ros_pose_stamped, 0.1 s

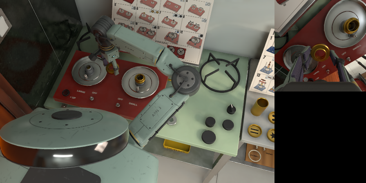R 609 200 907, 0 0 -100, -52 -85 0, 58. Base. Camera 32 -237 1918, 43 24 -87, 41 -91 -5
pose: {position: {x: 0.6088, y: 0.1996, z: 0.9071}, orientation: {x: 0.963, y: -0.271, z: -0.001, w: 0.001}}
gripper: {position: 0.0581}
base: {forward: 0.0000, left: 0.0000, turn_left: 0.000}

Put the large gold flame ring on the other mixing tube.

pose: {position: {x: 0.6005, y: 0.2513, z: 0.9075}, orientation: {x: 0.962, y: -0.273, z: -0.001, w: 0.000}}
gripper: {position: 0.0483}
base: {forward: -0.0001, left: -0.0002, turn_left: 0.000}
